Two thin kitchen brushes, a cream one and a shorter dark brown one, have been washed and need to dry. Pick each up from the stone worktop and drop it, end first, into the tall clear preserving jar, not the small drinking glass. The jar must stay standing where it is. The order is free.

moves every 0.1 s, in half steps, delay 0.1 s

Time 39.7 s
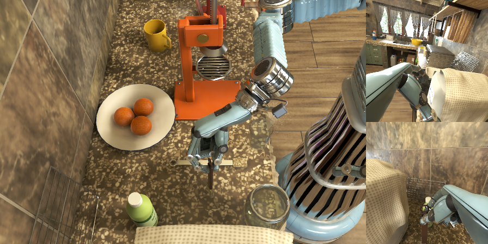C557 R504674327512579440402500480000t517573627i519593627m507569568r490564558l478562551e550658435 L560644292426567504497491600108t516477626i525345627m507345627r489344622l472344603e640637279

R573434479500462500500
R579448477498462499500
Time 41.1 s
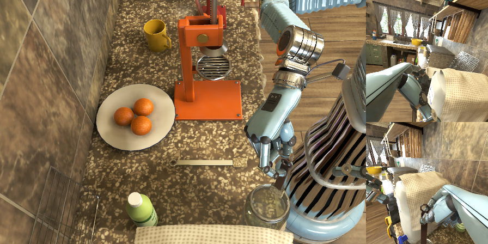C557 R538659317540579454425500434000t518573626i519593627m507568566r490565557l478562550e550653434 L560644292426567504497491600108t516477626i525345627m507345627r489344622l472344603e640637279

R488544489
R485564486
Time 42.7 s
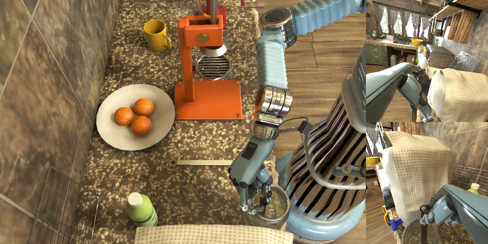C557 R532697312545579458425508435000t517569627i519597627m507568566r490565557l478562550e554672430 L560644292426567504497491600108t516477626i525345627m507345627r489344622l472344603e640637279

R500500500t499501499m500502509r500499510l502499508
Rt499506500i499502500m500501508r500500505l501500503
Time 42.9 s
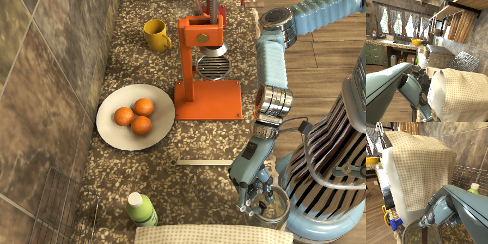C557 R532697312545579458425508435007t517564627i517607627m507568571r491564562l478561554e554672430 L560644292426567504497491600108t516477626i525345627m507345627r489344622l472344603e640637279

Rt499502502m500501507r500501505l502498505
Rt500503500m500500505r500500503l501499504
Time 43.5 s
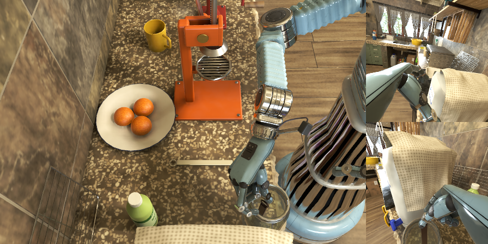C557 R532697312545579458425508435007t517567628i516609627m507572579r491563570l479560562e554672430 L560644292426567504497491600108t516477626i525345627m507345627r489344622l472344603e640637279

R500498503t499496499i500506500l501501501
R496490505t499495499i500507500
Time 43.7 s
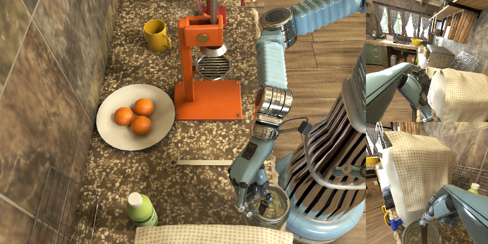C557 R532697312545579458425508435008t517566628i516610627m507572579r491563571l479561562e554672430 L560644292426567504497491600108t516477626i525345627m507345627r489344622l472344603e640637279

R494480508
R488464513502500501500t499499499
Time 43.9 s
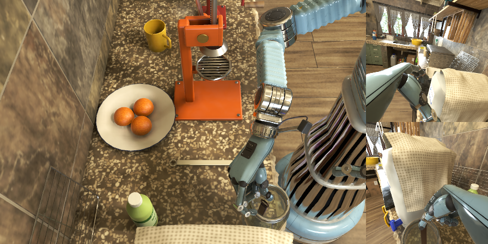C557 R531695313545579458425508435015t517561628i516616627m507571579r491563572l480561563e553671430 L560644292426567504497491600108t516477626i525345627m507345627r489344622l472344603e640637279

R482452521502498504500
R479450532502494507500m500498501
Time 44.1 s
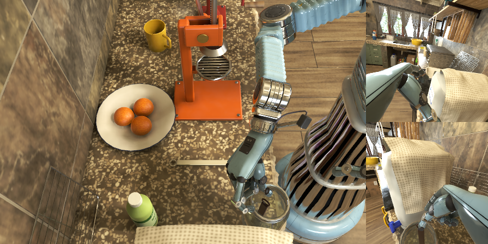C557 R529690315544580459425508434016t517561627i516616627m507571579r491563572l480561563e552668432 L560644292426567504497491600108t516477626i525345627m507345627r489344622l472344603e640637279

R481458539504492511500
R485476546507488518500
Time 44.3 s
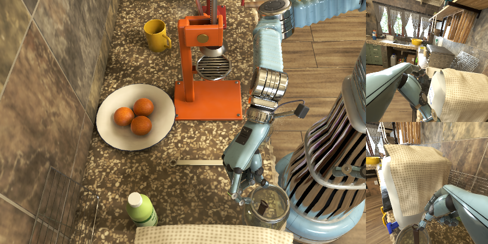C557 R527686319542582461427506432015t517561627i516616627m506570580r491563572l480561563e551665435 L560644292426567504497491600108t516477626i525345627m507345627r489344622l472344603e640637279

R490494550509482524500m501499501
R494510552511480528500
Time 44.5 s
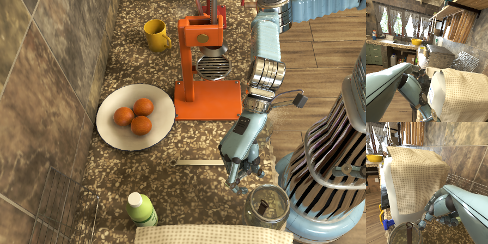C557 R525685325537587467431502428015t517561627i516616627m507570580r491563572l480561563e550664440 L560644292426567504497491600108t516477626i525345627m507345627r489344622l472344603e640637279

R494516552511480528500
R494522552511478528500m500499501e496496549
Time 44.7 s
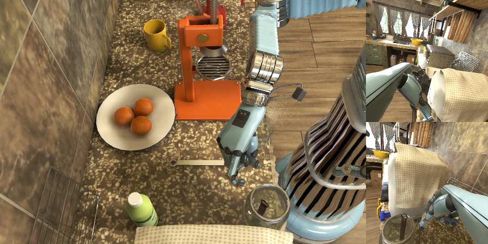C557 R524687331529592473436497423015t518561627i516616627m507570580r491563572l480561563e549664445 L560644292426567504497491600108t516477626i525345627m507345627r489344622l472344603e640637279

R495528551513478530500e499498549
R494532548513480530500e501502546
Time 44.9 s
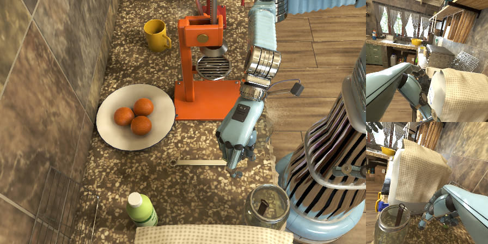C557 R523690336520596479443494418015t517562627i516616627m507570581r491563572l480561563e549664450 L560644292426567504497491600108t516477626i525345627m507345627r489344622l472344603e640637279

R495534546511480528500e502504544
R495536544511480528500
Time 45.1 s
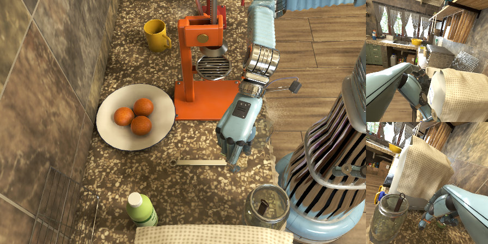C557 R522694342510598484450491414015t517562627i516616627m507570581r491563572l480561563e549664455 L560644292426567504497491600108t516477626i525345627m507345627r489344622l472344603e640637279

R495540544511480528500
R495544541513478530500
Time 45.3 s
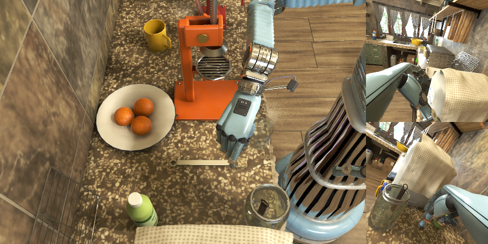C557 R521699347500599489458490410015t517562627i516616627m507570581r491563572l480561563e550665460 L560644292426567504497491600108t516477626i525345627m507345627r489344622l472344603e640637279

R494546538513478530500
R495548534511480528500
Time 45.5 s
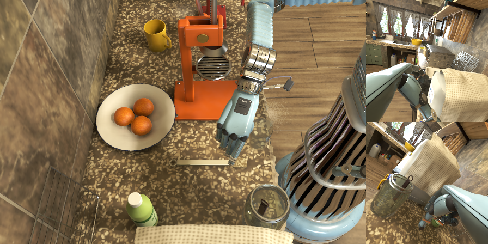C557 R520704351489599494467490406015t517562627i516616627m507570581r491563572l480561563e551666463 L560644292426567504497491600108t516477626i525345627m507345627r489344622l472344603e640637279

R493550532511480528500
R494552528511480528500
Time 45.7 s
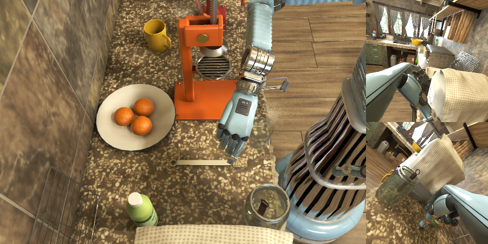C557 R519709354479598496476491403015t517562627i516616627m507570581r491563572l480561563e552668466 L560644292426567504497491600108t516477626i525345627m507345627r489344622l472344603e640637279

R493554527511480528500
R493556522512480531500
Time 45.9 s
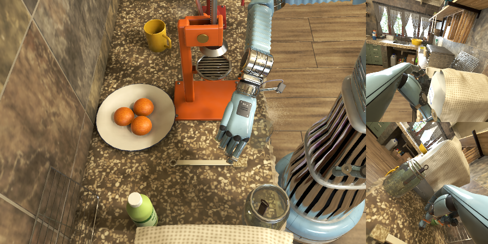C557 R517715357468595498484493402015t517562627i516616627m507570581r491563572l480561563e553670468 L560644292426567504497491600108t516477626i525345627m507345627r489344622l472344603e640637279

R495556521512480531500
R495552516511482526500
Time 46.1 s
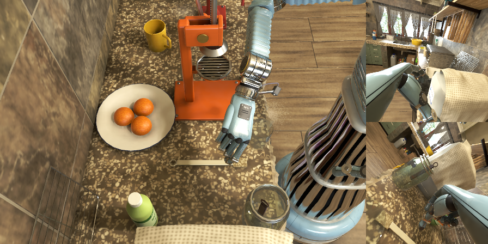C557 R516721360457590500492496400015t517562627i516616627m507570581r491563572l480561563e553672470 L560644292426567504497491600108t516477626i525345627m507345627r489344622l472344603e640637279

R495544514509486522500
R497532508506490515500
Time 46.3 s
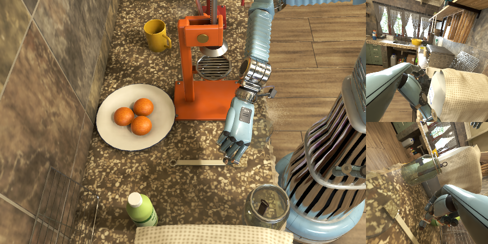C557 R515726361450586500498499400015t517562627i516616627m507570581r491563572l480561563e554673470 L560644292426567504497491600108t516477626i525345627m507345627r489344622l472344603e640637279

R498520503503494510500
R499508502502496504500
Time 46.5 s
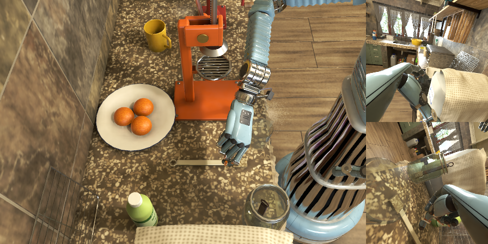C557 R515728361447585500500500400015t517562627i516616627m507570581r491563572l480561563e554674470 L560644292426567504497491600108t516477626i525345627m507345627r489344622l472344603e640637279

hold
R499498502500500500500
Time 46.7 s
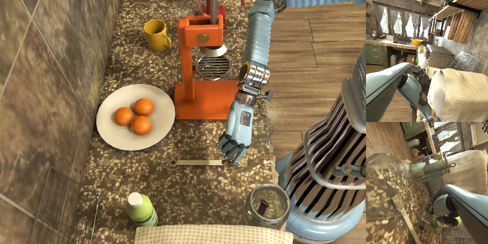C557 R515728362446584500502501400015t517562627i516616627m507570581r491563572l480561563e554674470 L560644292426567504497491600108t516477626i525345627m507345627r489344622l472344603e640637279

hold
R500502500t499505499i500495500
R497512500
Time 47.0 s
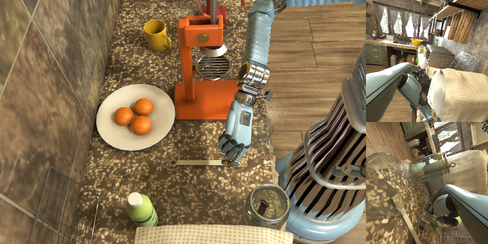C557 R514728362446584500502501400015t517562627i516616627m507570581r491563572l480561563e554674470 L560644292426567504497491600108t516477626i525345627m507345627r489344622l472344603e640637279

R496526499t499505499i500495500
R490546500t499502500m500499500r500500499l500500499
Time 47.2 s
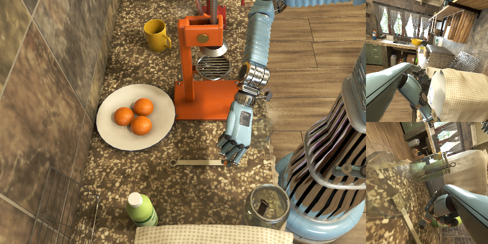C557 R514730362446584500502501400009t517565627i516612627m507570581r491563572l480561563e554676470 L560644292426567504497491600108t516477626i525345627m507345627r489344622l472344603e640637279

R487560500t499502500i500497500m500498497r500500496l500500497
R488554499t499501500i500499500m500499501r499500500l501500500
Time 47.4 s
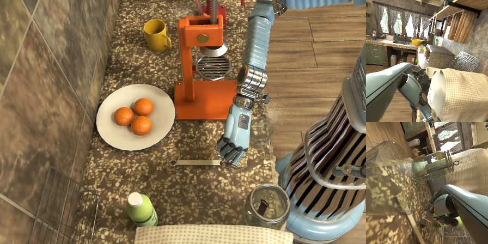C557 R513736362446584500502501400007t517566627i516611627m507570581r491563571l480561562e555679468 L560644292426567504497491600108t516477626i525345627m507345627r489344622l472344603e640637279

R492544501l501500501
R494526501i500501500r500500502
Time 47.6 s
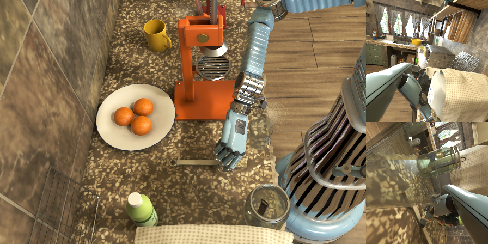C557 R511742361446584500502501400006t517567627i516610627m507569580r491563570l480561561e556681467 L560644292426567504497491600108t516477626i525345627m507345627r489344622l472344603e640637279

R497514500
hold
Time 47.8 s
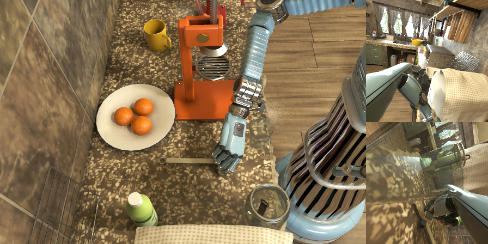C557 R511744361446584500502501400007t517566627i516610627m507569581r491563571l480561562e556682466 L560644292426567504497491600108t516477626i525345627m507345627r489344622l472344603e640637279

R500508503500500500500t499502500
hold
